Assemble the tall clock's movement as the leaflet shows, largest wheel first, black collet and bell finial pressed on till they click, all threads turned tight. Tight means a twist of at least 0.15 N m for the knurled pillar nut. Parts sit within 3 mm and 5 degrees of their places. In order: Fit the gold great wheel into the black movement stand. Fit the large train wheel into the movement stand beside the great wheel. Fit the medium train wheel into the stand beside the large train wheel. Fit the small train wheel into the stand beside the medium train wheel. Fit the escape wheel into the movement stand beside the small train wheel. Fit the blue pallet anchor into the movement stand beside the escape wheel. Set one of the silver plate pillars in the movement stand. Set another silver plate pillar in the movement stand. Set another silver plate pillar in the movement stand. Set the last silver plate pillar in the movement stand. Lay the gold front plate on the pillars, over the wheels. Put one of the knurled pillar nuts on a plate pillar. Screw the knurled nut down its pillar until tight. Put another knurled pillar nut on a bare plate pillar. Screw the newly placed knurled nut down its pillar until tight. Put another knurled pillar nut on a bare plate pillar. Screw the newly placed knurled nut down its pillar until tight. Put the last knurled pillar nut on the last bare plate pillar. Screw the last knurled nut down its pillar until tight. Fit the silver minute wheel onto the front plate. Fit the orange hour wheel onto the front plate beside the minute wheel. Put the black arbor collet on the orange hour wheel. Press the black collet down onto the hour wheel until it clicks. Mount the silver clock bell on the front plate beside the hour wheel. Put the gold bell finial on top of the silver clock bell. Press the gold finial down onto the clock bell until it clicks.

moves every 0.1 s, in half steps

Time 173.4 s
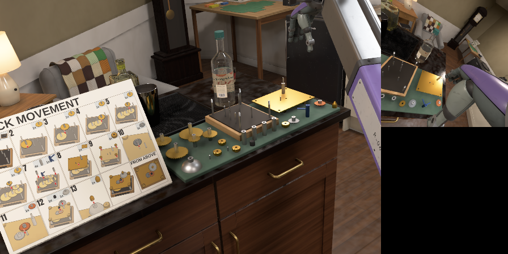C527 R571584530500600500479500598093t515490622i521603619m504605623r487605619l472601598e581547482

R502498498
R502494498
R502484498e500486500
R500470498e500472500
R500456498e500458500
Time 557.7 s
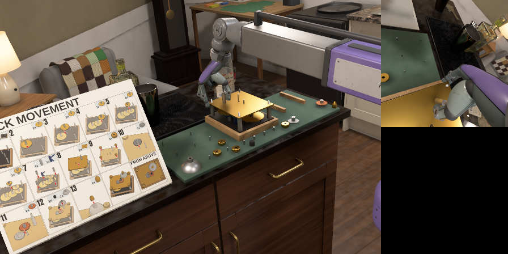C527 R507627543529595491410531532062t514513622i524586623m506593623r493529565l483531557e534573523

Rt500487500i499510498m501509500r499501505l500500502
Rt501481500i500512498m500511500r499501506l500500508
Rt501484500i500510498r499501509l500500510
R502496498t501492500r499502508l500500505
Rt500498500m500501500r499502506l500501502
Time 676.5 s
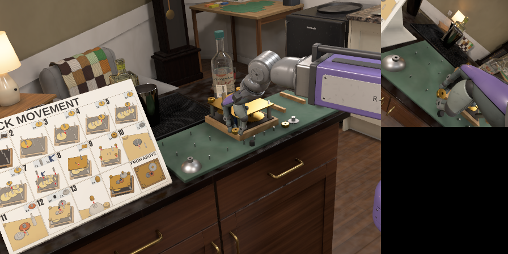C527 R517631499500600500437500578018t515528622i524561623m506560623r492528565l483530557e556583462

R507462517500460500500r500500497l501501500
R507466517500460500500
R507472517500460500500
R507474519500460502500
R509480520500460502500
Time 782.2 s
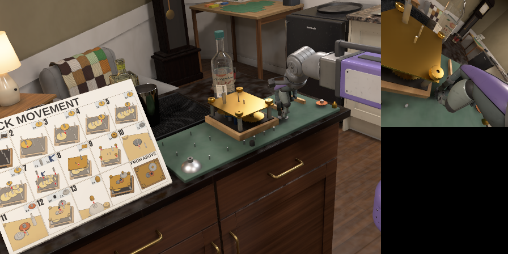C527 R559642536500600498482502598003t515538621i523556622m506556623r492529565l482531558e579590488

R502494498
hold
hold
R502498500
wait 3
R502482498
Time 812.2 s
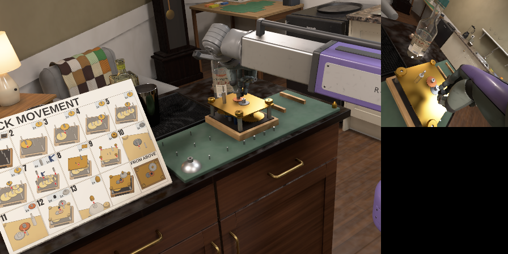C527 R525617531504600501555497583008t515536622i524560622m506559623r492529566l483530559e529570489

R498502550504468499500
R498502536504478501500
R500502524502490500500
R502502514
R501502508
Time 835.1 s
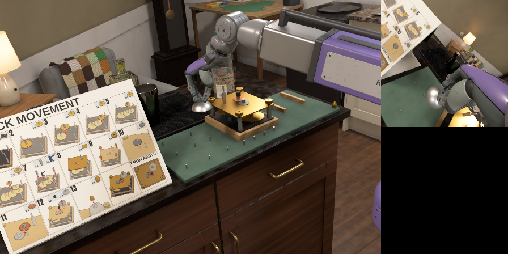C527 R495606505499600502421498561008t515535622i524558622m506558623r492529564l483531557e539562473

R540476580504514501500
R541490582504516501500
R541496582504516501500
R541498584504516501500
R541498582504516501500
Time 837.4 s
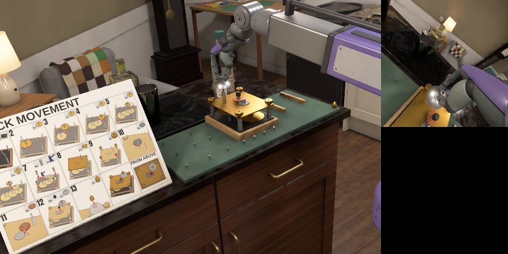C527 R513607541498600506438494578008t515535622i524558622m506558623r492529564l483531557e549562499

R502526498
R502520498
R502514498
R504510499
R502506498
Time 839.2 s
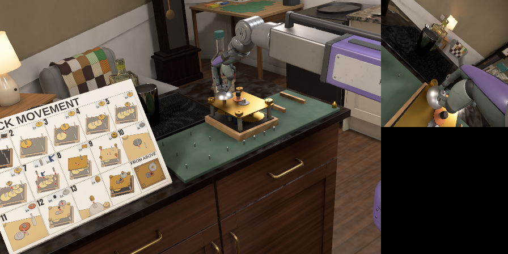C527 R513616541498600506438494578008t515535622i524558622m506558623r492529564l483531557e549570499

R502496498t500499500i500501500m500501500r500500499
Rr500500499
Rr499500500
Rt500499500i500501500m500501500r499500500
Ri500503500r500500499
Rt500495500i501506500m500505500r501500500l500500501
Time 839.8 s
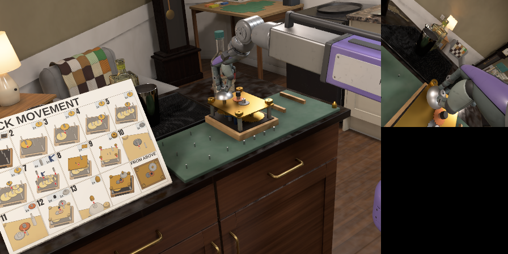C527 R513616541498600506438494578012t515533622i524561622m506561624r492529565l483531557e549570499

Ri500506500m500507499r500500503l500500502
Ri500505500m500505499r499499506l500500509
Rr499502509l500500506
Rr499502507l499501508
Ri500499500r499502505l500501506
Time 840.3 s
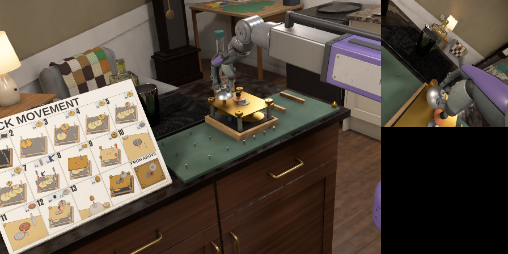C527 R513616541498600506438494578023t514529622i524567622m506567623r492530574l482531565e549570499

Rl500501502
Rm501500500r500501502l500501502
Rl500501502
hold
Rl500500502
R502486498
R502466498
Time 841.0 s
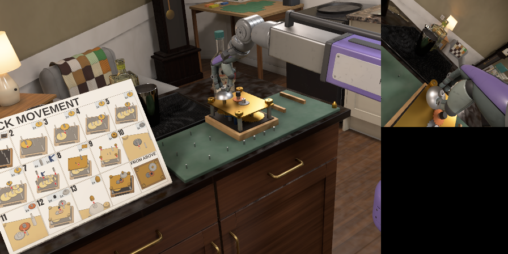C527 R513614541498600506438494578023t514529622i524566622m507567623r491532578l482532570e549570499

R522454502500504500500t501498500i500502500m500501500l500500501
R558454506500510500500
R592468507498514500500
R610482508498518500500
R616494509496520499500
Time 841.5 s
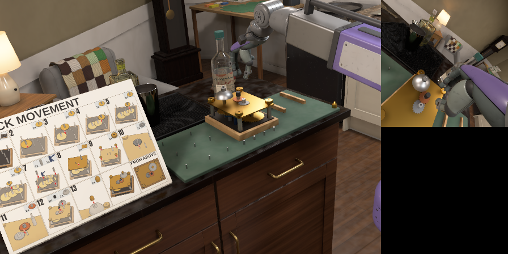C527 R531607543499600505447495584026t515527622i524568622m507568623r491532578l482532570e561563498

R618498509496520497500
R618498509498518498500
R618498509498518498500
R620498510498520500500
R618498509496520499500
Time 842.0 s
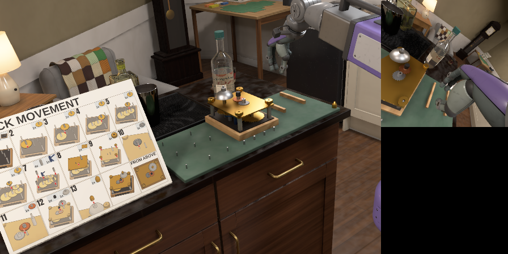C527 R560607545499600503461497592026t515527622i524568622m507568623r491532578l482532570e582562497

R616502509496520499500
R610508510498520498500
R596518508498516498500
R578528507498512498500
R562536504498508500500
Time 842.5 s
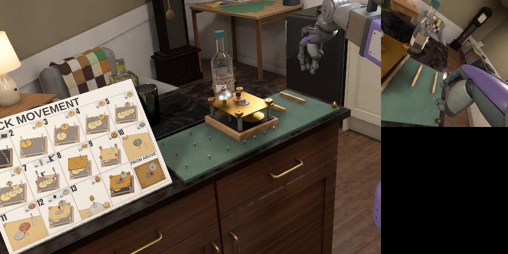C527 R584611548500600501474499597026t515527622i524568622m507568623r491532578l482532570e600565497

R552542503500506500500
R548548504500506498500
R546550504500506498500
R542550503498506500500
R542550501498506500500
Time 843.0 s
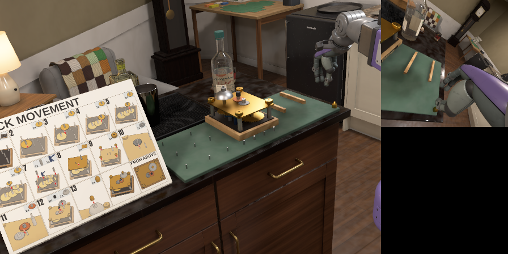C527 R595624549500600500479500598026t515527622i524568622m507568623r491532578l482532570e609575498

R542550503500506500500
R544550501500506500500
R538542502500506500500
R528532501
R518520501
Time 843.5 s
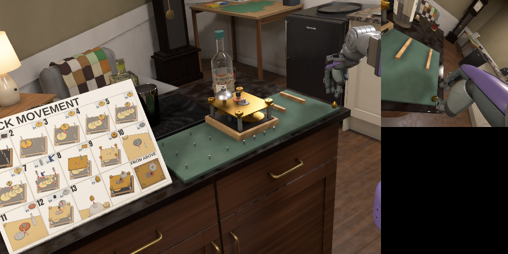C527 R604635549500600499483501599026t515527622i524568622m507568623r491532578l482532570e615584498

R510510500
R506504499
hold
R504500499
R502500498500502500500
hold
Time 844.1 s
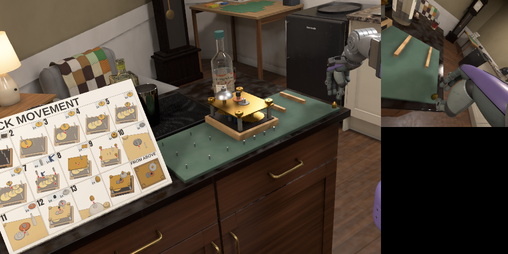C527 R605636549500600500484500599026t515527622i524568622m507568623r491532578l482532570e616586498

hold
R502498500
hold
hold
R502512498
R500526498
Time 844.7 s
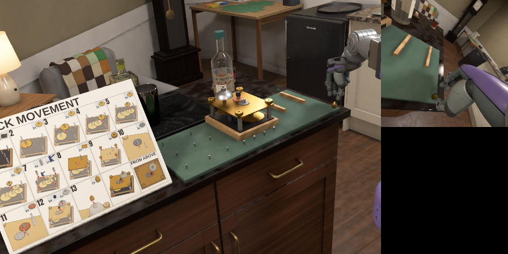C527 R605637549500600500484500599026t515527622i524568622m507568623r491532578l482532570e616586498

R500534498
R500530498
R500524498
R500516498
R502508498
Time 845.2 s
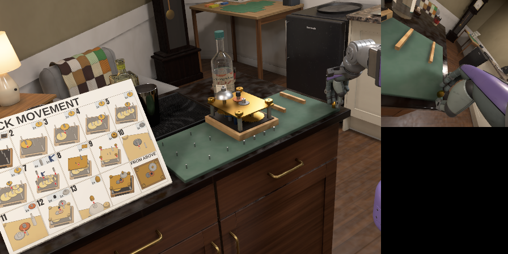C527 R605644549500600500484500599026t515527622i524568622m507568623r491532578l482532570e616592498

R502504498
hold
hold
R500500498
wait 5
R500498498
hold
hold
hold
Rt500504500m500497500
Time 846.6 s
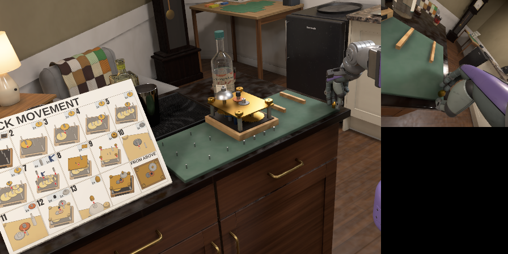C527 R604645549500600500484500599026t515527622i524568622m507568623r491532578l482532570e616593497

Rt500507500i500496501m500493500
Rt500510500i500493500m500495500
Rt500504500i500490499m500495500
Rt500504500i500495499m500495500
Rt500498500i500498500m500499500
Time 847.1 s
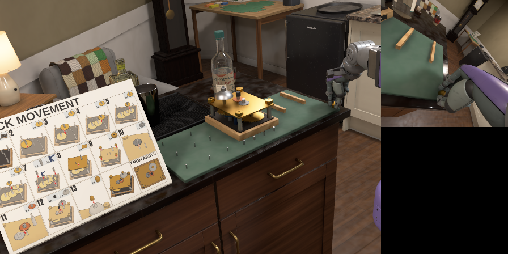C527 R604645549500600500484500599011t515534622i524560622m507561623r491532578l482532570e616593497

Rt500501499i499502500m500499499
Rt500506498i499499500m499497499r500499498l501500499
Rt501509497i499497499m499495498r500499496l502499496
hold
Rm500495498r500499496l502499496
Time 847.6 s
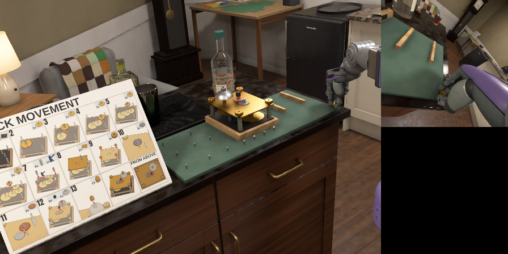C527 R604645549500600500484500599009t516536621i523560622m506560623r491531575l483531567e616593497

Rt500506499m500496499r500499496l501499496
Rt500504499i500498500m500497499r500499496
Rr500499496
Rr500499496l500501499
hold
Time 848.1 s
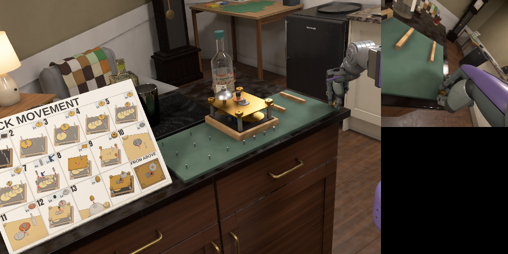C527 R604645549500600500484500599009t516535622i524560622m506560623r492529570l483530562e616593497

hold
R498492498
R492484499
R482482499
R474484500
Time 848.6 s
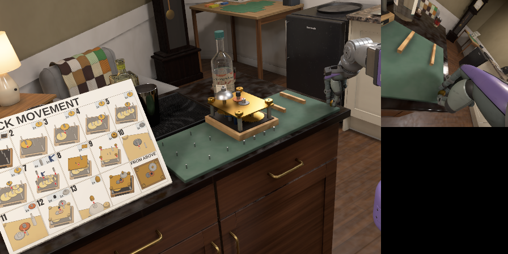C527 R602642549500600500484501599009t516535622i524559622m506559623r492529569l483531561e614591497

R474488500
R482492499
R490494498
R494496499
hold
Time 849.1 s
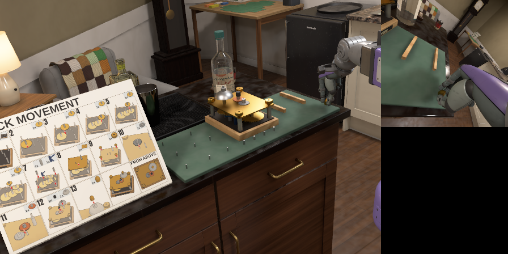C527 R598641549500600500484500599009t516535622i524559622m506559623r492529569l483531561e611590498

hold
Rt499505498r500501498
hold
hold
R488482498500498500500
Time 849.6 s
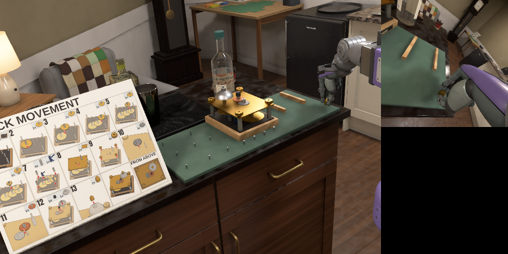C527 R598641549500600500484500599009t515535622i524559622m506560623r492530569l483531561e611590498

R474464496500496500500
R456442495500494500500
R446428495500492500500
R438420494500490500500r500500498l501500500
R437420492500490500500t500507498i499497499m500495498r500500497
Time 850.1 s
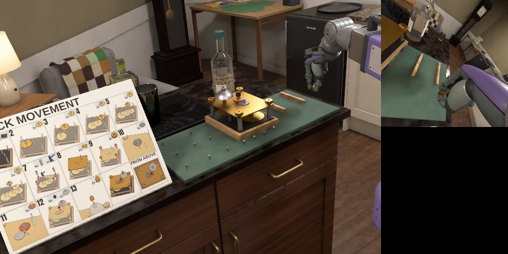C527 R585625548501600500478501597009t515535622i524559622m506560623r492530568l483531561e602578498

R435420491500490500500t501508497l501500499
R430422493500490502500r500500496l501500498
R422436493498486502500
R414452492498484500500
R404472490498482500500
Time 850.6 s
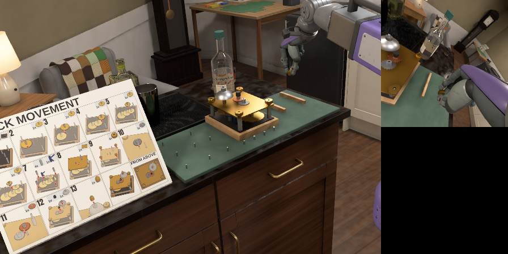C527 R565609546502600499467502594008t515536621i523560622m506559623r493530565l483531558e588564499

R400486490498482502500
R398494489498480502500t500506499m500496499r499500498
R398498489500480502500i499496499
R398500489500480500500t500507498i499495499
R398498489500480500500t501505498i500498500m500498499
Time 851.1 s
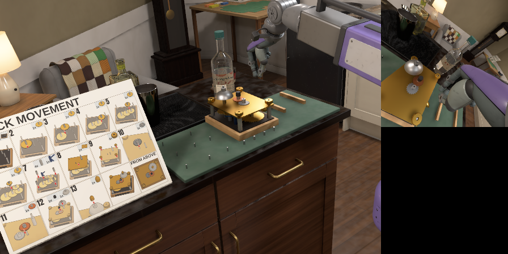C527 R539608544503600498451503587000t515542620i523556621m506555622r492529565l483531558e569562501

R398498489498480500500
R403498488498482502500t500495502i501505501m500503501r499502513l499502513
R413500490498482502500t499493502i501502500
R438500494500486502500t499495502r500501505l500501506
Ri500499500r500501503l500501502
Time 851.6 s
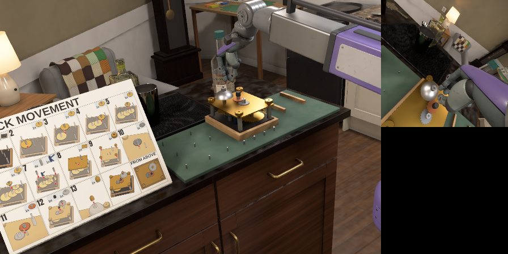C527 R517609542503600497439504579006t515537621i524558622m506558623r492531576l482532568e551562503

Rr500500501l501500502
Ri500499500l500501502
R508496501t500495500i500505501m500505500l500500501
R525494506500502500500t500492500i500508501m500508500
R553492513500506500500t500489500i500511501m500511500
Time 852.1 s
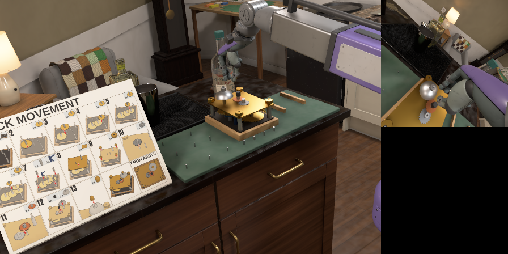C527 R520608543503600497440504580017t515531622i524564623m506564623r491531578l481532570e552561504

R584492520502512500500t500491500i500509500m500509500
R602494523502514502500
R611496526502516502500
R615498529502516500500
R617498529502516500500
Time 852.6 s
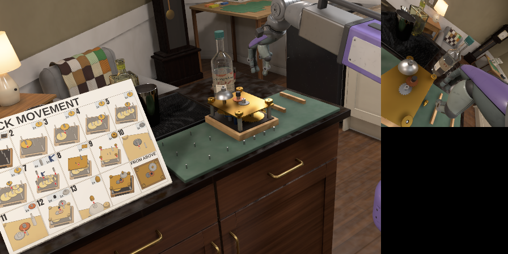C527 R546608549501600498451502587032t515524622i524571623m506571623r491531578l481532570e572562505

R613500527502516500500
R607506526502516500500
R595516524502514500500
R578524519502510500500
R559528514502506500500
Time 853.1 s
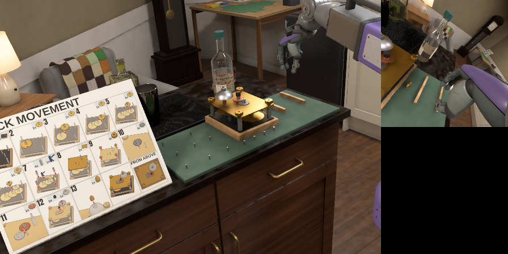C527 R569611555499600499461500592032t515524622i524571623m506571623r491531578l481532570e591565508

R539524508502504500500
R525518506
R514512502500502498500
R506506499
R504502499
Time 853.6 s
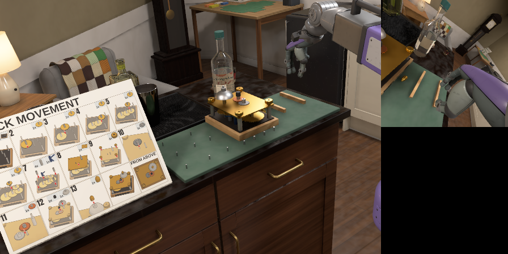C527 R574615557500600500462500593032t515524622i524571623m506571623r491531578l481532570e595569508

hold
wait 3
Ri500501500
Rt500494502i499508501m499494498
Rt500482502i496519499m499481489
Rt501473501i496526497m499475479
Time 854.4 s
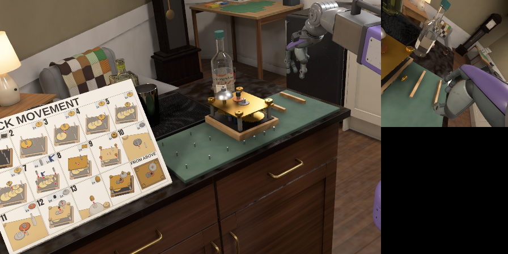C527 R574616557500600500462500593044t514513624i521585623m505558616r491531578l481532570e595569508

Rt501473498i495523495m500475472
Ri495514496m501486481
Rm501493489
Rm501496493
Rm500498494
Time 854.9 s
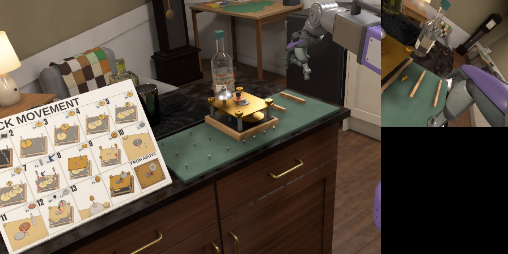C527 R574615557500600500462500593065t515491622i516604618m506537589r491531578l481532570e595569508

R496498497500500502500t500504500i500497501
R481494495499500506500t500508500i500494502
R459494491496498510500t500510500i500492502
R435498487493494515500t499511500i499492502
R427510486491494519500t499511500i499492502
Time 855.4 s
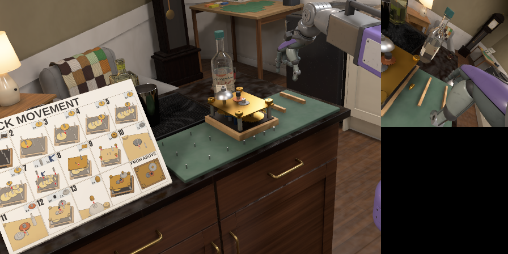C527 R564615555492600497460500592047t515503622i515594621m506537587r491531578l481532570e591569509

R435526487493496519500t500511500i500494501
R449540490493496515500t500509500i500493501
R465548492496496512500t500507500i500492501
R472552495496498510500t500505500i500491501
R475556494496498510500t500504500i500490500
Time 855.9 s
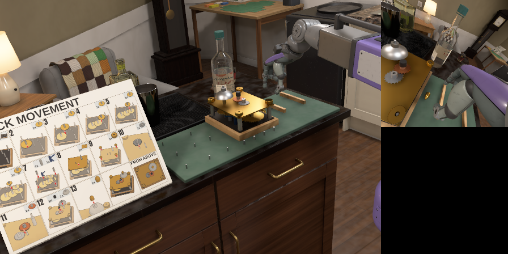C527 R552627553482598492458500591029t515515622i515582623m506537587r491531578l481532570e586578510

R477554494497498508500t500504500i500493500
R479550494497498508500t500504500i500494500
R483544495497498506500t500498500i500498500
R488530496i500495500m500499498r500499498l501500499
R494518497500500502500t500497500i500499500m500499500r499500500l501500501
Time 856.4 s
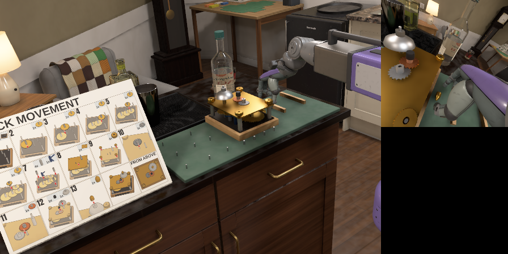C527 R547638552478597489456500590024t515516622i515574623m506536586r491531577l482532570e583589511

R498508498500500502500t500503500i499498500m500500501r500500501
R500504498500500502500t500505500r500500501
R500502498t500505500
Ri500498500m500500499r500500499l500501500
Rt500499500i501500500m501500500
Rt500501500i500499500m501500500
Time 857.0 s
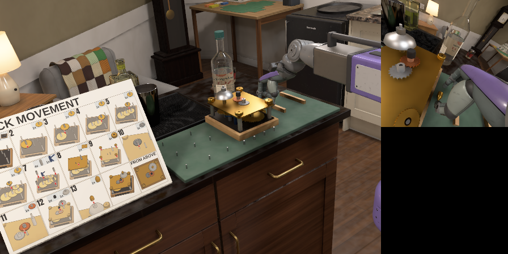C527 R546639552477597489456500590019t515520622i515572623m507536587r491531578l481532570e583591511

Ri500501500m500500501
Rm499500500
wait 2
R502510500t500501500
R502522500500498500500t500504499i500497500m500499498r500500498l501500499
R502524500t500501500i499500500m501500500r500500499l501500501
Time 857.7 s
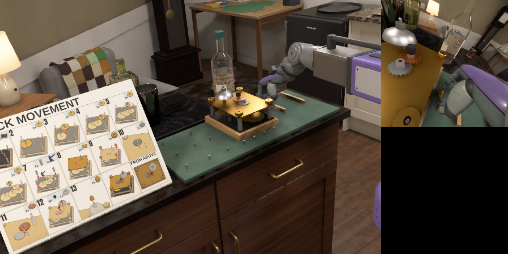C527 R546642552477597488456500590015t515524622i515571623m506536586r491531578l482532570e583593511

R502518500500498502500t500503500i500498500l501500500
R502512500t500499500i500501500m500501501l500500501
R502508500t500499500
hold
R502500498
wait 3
Rt500502501i500497500
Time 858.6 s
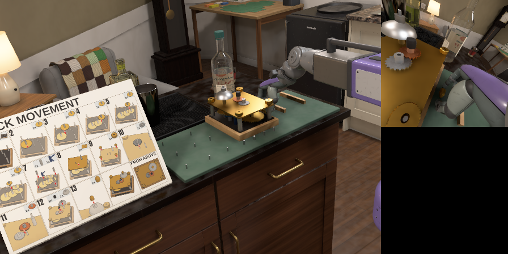C527 R546645552476596488455500589016t515524621i515572623m506537587r491531578l481532570e583596512

R500500500t500504501i500496500
R500502500t500504500i500495500
Rt499505500i500495500
Rt500506499i501495499
Rt500506500
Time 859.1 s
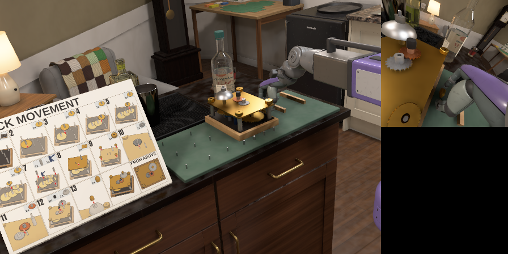C527 R546645552477596488455500589010t515526622i515565623m506537587r491531578l481532570e583595512

Rt500506500
Ri499502501
Ri499503501
Ri499501500
Rt500505499i500501500
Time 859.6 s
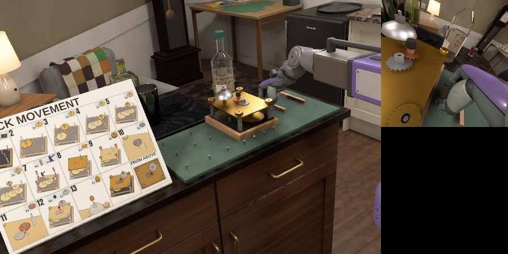C527 R546645552477596488455500589008t516528623i515565623m506537587r491531578l481532570e583595512

Rt500508498i501497500m500499498r500499498l501500499
Rm500498496r500499496l501500497
Ri500498500m500498496r500499496l501499497
Ri500498500m500498496r500499496l501499497
Rt499505499i500497500m500499497r500499497
